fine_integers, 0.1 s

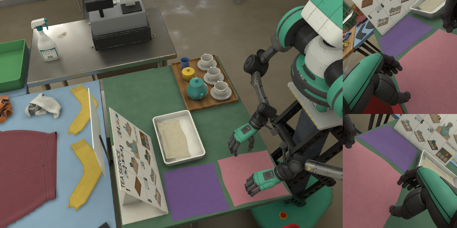R 339 47 57, 3 10 -99, 100 9 4, 53, tips 15 13 125, 21 81 125, 4 81 125, -13 82 122, -27 84 109. L 343 231 56, 5 -9 -99, -99 15 -6, 54, tips 15 -12 124, 21 -81 125, 4 -81 125, -12 -82 121, -27 -84 109. Base. Camera 759 861 1282, -10 -67 -73, -97 22 -7
33940,4688,5691,-20855,-22827,-1479,5340,1464,1260,12460,2113,8098,12526,418,8101,12538,-1269,8184,12174,-2737,8399,10920,34250,23065,5559,20257,-23680,1583,5427,1471,-1209,12443,2097,-8132,12523,384,-8140,12532,-1214,-8166,12114,-2730,-8376,10932,0,0,0

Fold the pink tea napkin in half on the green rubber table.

32844,5295,3563,-20846,-22826,-1470,5337,1471,1270,12462,2110,8117,12527,423,8185,12532,-1266,8203,12176,-2725,8344,10921,33252,23776,3529,20259,-23683,1543,5418,1477,-1208,12444,2094,-8150,12524,388,-8146,12528,-1210,-8172,12110,-2778,-8341,10937,1,1,2
